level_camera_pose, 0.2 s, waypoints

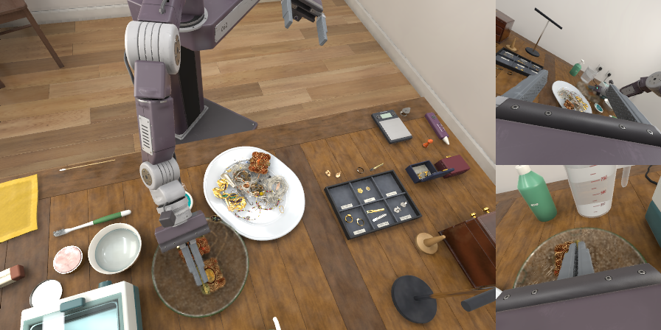R -51 685 88, 37 53 -76, -90 0 -44, 3. L 205 461 709, 0 7 -100, -92 -39 -2, 110. Camera 732, 7 86 50, 100 -9 0
R487671272537553424410500456003 L551615427500507400408461498110

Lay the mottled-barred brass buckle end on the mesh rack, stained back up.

R487671272537553424410500456017
